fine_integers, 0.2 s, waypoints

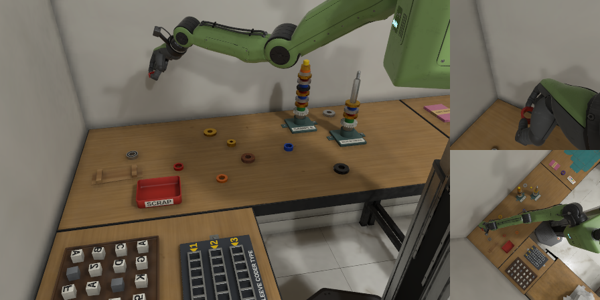R 743 -388 265, 45 25 -86, 48 -88 0, 15, tips 17 25 107, 17 66 108, 6 45 63, -10 43 56. Base. Camera 304 633 704, 16 -81 -56, -98 -18 -2
74328,-38764,26547,-28174,-7117,-7804,1527,1711,2543,10689,1731,6593,10803,642,4547,6298,-995,4325,5554,0,0,0

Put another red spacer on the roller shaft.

73769,-38882,26698,-28287,-7043,-7790,35,1703,3252,10401,1858,5585,10399,646,4468,6361,-994,4334,5556,-1,0,6
